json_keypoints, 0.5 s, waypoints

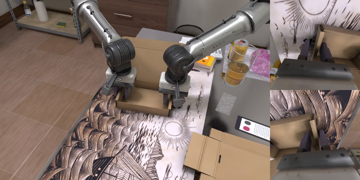R 624 -72 33, 0 0 -100, 9 -100 0, 28. L 609 110 32, 0 0 -100, 8 -100 0, 34. Base. Camera 1160 153 605, -68 -22 -70, -31 95 0
{"right": {"points": [624.2, -71.1, 152.7, 622.1, -47.5, 32.6, 626.2, -95.6, 32.8]}, "left": {"points": [609.2, 109.6, 152.2, 611.5, 83.2, 32.1, 607.2, 136.6, 32.2]}, "base": [0.0, 0.0, 0.000]}

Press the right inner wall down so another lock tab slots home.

{"right": {"points": [631.4, -99.5, 234.3, 628.3, -65.6, 114.2, 634.2, -134.5, 114.5]}, "left": {"points": [610.8, 138.5, 233.5, 614.0, 104.2, 113.4, 608.4, 173.4, 113.5]}, "base": [0.0, 0.1, 0.000]}
